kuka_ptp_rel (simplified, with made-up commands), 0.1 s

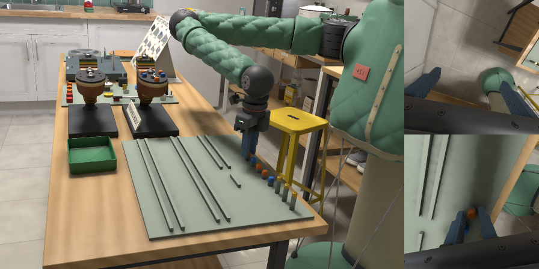R joints 91 38 -100 131 -96 82 161, 534 -47 835, 0 0 -100, -92 -39 0, 25. L joints 4 111 11 114 115 -95 26, 564 563 1156, 0 0 -100, 0 -100 0, 110. Torso joints 565. Base. Camera 1142 788 1306, -44 -81 -39, -89 45 7

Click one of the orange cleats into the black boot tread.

R: PTP_REL {A1 -0.09, A2 0.11, A3 0.08, A4 0.00, A5 0.09, A6 -0.15, A7 -0.13}
R: GRIP(7.4)
